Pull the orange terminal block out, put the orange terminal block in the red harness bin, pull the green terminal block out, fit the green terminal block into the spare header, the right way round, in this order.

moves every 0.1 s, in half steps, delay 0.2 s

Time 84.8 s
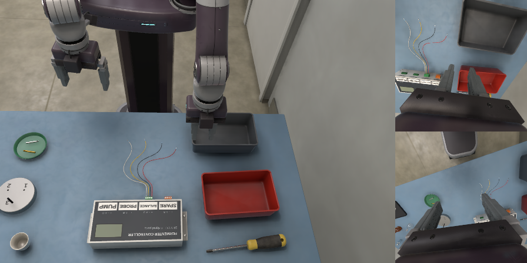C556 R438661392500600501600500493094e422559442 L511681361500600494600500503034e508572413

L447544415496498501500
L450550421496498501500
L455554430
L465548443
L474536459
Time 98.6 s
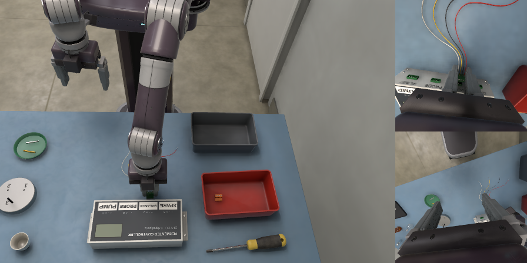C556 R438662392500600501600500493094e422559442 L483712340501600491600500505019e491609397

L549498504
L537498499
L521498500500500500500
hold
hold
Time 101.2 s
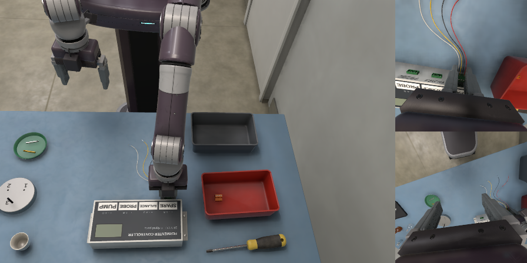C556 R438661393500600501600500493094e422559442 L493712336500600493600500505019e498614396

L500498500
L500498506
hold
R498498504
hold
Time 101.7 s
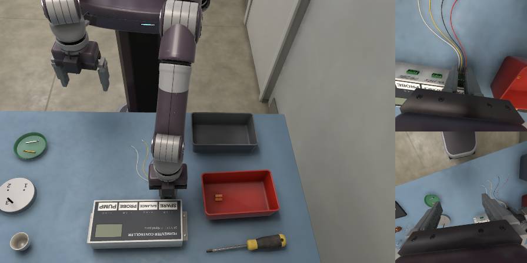C556 R438662391500600501600500493094e422559442 L493712336500600491600500505019e498611396

L500498506
hold
L500498503
R500498503 L500498503501500499511
L501498501
L501498501500500500500
hold
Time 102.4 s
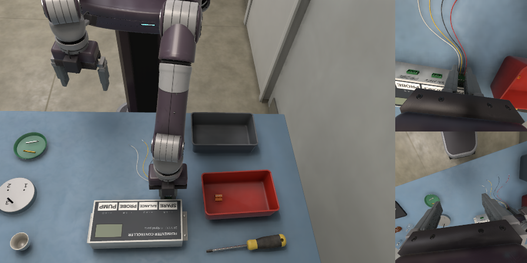C556 R438662392500600501600500493094e422559442 L493712336501600491600500505030e498611396

L500496503
L498480504
L498462507
L498436510
L499420514
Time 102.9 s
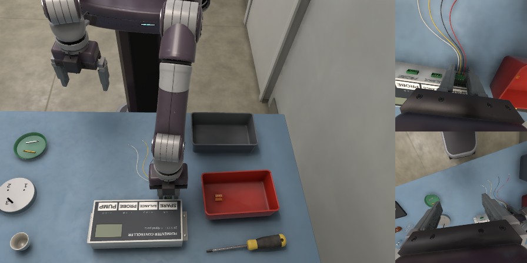C556 R438662391500600501600500493094e422559442 L493710336501600491600500505030e498608397

L499412517
L498416518
L498434515
L499454511
L500476506
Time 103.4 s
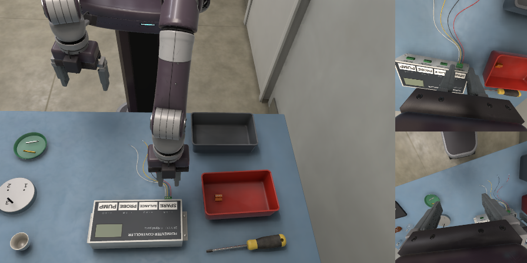C556 R438662392500600501600500493094e422559442 L493690339500600490600500505030e498590402

hold
hold
hold
hold
hold
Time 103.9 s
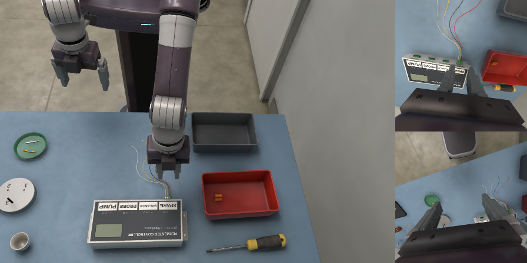C556 R438662392500600501600500493094e422559442 L493686340500600491600500505030e498589403

hold
hold
hold
hold
hold
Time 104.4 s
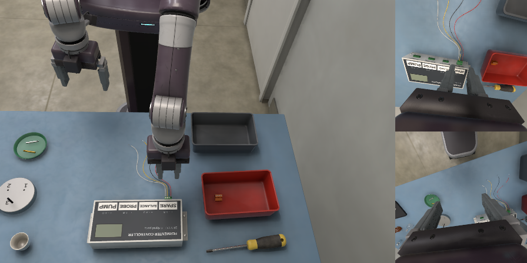C556 R438662392500600501600500493094e422559442 L493686340500600491600500505030e498589403

hold
hold
hold
hold
hold
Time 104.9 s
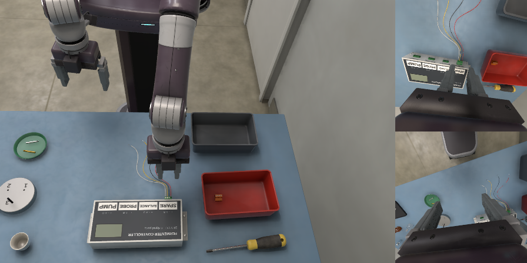C556 R438662392500600501600500493094e422559442 L493686340500600491600500505030e498589403

done
